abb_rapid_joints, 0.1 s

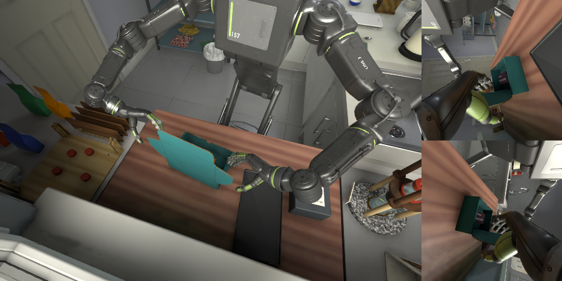R joints 64 41 -69 63 129 -82 -155, 535 -167 167, 39 64 -67, -85 52 0, 58, tips 15 10 125, 21 83 125, 4 83 125, -12 84 122, -28 86 110. L joints 69 50 -83 74 139 -70 -155, 515 182 166, 45 -59 -67, 80 60 0, 71, tips 15 -4 124, 21 -90 126, 4 -90 126, -13 -90 122, -28 -91 108. Torso joints 458. Base. Camera 782 245 770, -48 -29 -83, -50 86 -1
T_ROB_R: MoveAbsJ [63.5,41.1,-69.0,62.6,129.4,-82.1,-154.9], vmax, fine, tool0;
T_ROB_R: g_MoveTo 57.7;
T_ROB_R: Set_thumb [15.2,10.4,124.8];
T_ROB_R: Set_index [20.7,83.1,125.5];
T_ROB_R: Set_middle [3.9,83.1,125.3];
T_ROB_R: Set_ring [-12.4,83.8,121.7];
T_ROB_R: Set_little [-27.6,85.7,109.6];
T_ROB_L: MoveAbsJ [68.7,50.0,-82.8,73.6,139.1,-70.3,-154.6], vmax, fine, tool0;
T_ROB_L: g_MoveTo 70.7;
T_ROB_L: Set_thumb [15.3,-3.9,124.4];
T_ROB_L: Set_index [20.7,-89.5,125.7];
T_ROB_L: Set_middle [3.8,-89.8,125.7];
T_ROB_L: Set_ring [-12.9,-89.9,121.9];
T_ROB_L: Set_little [-27.8,-91.1,108.2];
Set_torso [458.0];
Set_base [0.0,0.0,0.0];

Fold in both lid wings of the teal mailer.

T_ROB_R: MoveAbsJ [63.5,41.2,-69.1,63.0,129.2,-81.7,-154.5], vmax, fine, tool0;
T_ROB_R: g_MoveTo 58.0;
T_ROB_R: Set_thumb [15.8,10.6,124.9];
T_ROB_R: Set_index [20.6,82.9,125.6];
T_ROB_R: Set_middle [3.9,83.2,125.2];
T_ROB_R: Set_ring [-12.4,83.5,121.8];
T_ROB_R: Set_little [-27.4,85.3,109.4];
T_ROB_L: MoveAbsJ [68.7,50.2,-82.9,74.0,139.0,-69.8,-154.3], vmax, fine, tool0;
T_ROB_L: g_MoveTo 70.8;
T_ROB_L: Set_thumb [15.4,-3.9,124.3];
T_ROB_L: Set_index [20.7,-89.3,125.7];
T_ROB_L: Set_middle [3.8,-90.1,125.7];
T_ROB_L: Set_ring [-12.9,-90.1,121.9];
